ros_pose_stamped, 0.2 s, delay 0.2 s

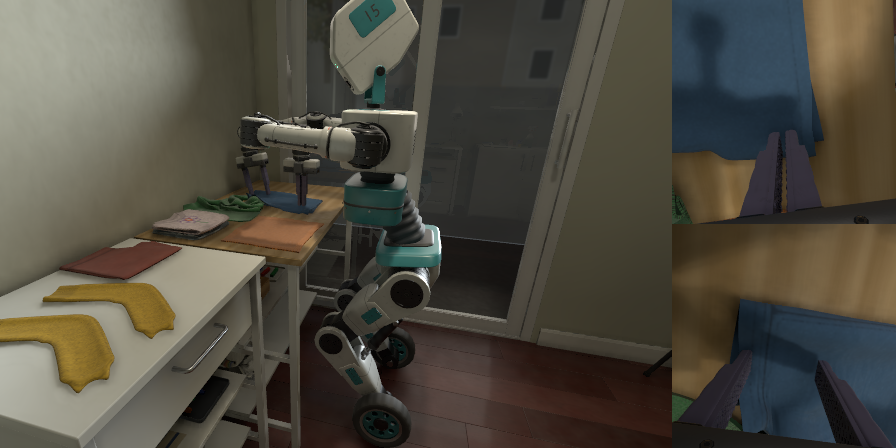R 576 -196 786, -20 0 -98, -98 -2 20, 69. L 335 -74 800, 0 0 -100, -100 -1 0, 5. Base. Camera -96 1094 1163, 23 -91 -34, -97 -25 3
right_pose: {position: {x: 0.5760, y: -0.1955, z: 0.7856}, orientation: {x: 0.710, y: -0.697, z: -0.071, w: 0.073}}
right_gripper: {position: 0.0686}
left_pose: {position: {x: 0.3350, y: -0.0741, z: 0.8003}, orientation: {x: 0.711, y: -0.704, z: 0.000, w: 0.002}}
left_gripper: {position: 0.0054}
base: {forward: 0.0000, left: 0.0000, turn_left: 0.000}

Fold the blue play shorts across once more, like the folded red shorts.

right_pose: {position: {x: 0.5749, y: -0.1956, z: 0.7827}, orientation: {x: 0.708, y: -0.699, z: -0.073, w: 0.075}}
right_gripper: {position: 0.0688}
left_pose: {position: {x: 0.3530, y: -0.0433, z: 0.8567}, orientation: {x: 0.710, y: -0.704, z: -0.005, w: 0.004}}
left_gripper: {position: 0.0121}
